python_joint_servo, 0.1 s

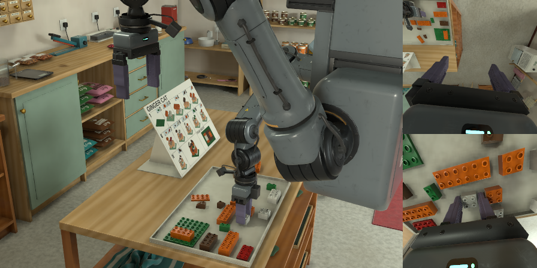R joints 91 30 -126 115 -57 -14 -14, 358 -153 25, 0 0 -100, 10 -99 0, 38. L joints 161 23 -138 96 -81 60 139, 440 230 533, 0 0 -100, 0 100 0, 94. Torso joints 779. Base. Camera -202 997 831, 49 -78 -38, -85 -53 0
right.servo_j([1.580, 0.517, -2.192, 2.010, -0.999, -0.239, -0.252])
right.gripper.move(0.038)
left.servo_j([2.813, 0.410, -2.402, 1.681, -1.411, 1.044, 2.430])
left.gripper.move(0.094)
torso.move(0.779)
base.move(0.000, 0.000, 0.000)

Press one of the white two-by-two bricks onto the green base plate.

right.servo_j([1.579, 0.516, -2.192, 2.009, -0.998, -0.240, -0.253])
right.gripper.move(0.000)
